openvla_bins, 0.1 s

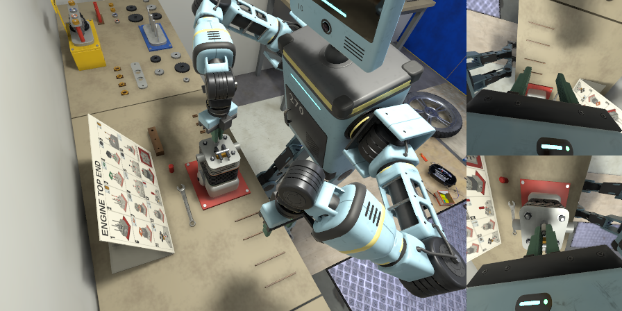R -51 -60 888, -7 59 81, 75 -50 43, 9. L 109 175 681, -8 59 81, -91 29 -30, 50. Base. Camera 920, 8 -59 -81

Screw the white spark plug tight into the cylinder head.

128 128 128 128 129 128 55 128 128 128 128 128 128 117 128 128 128
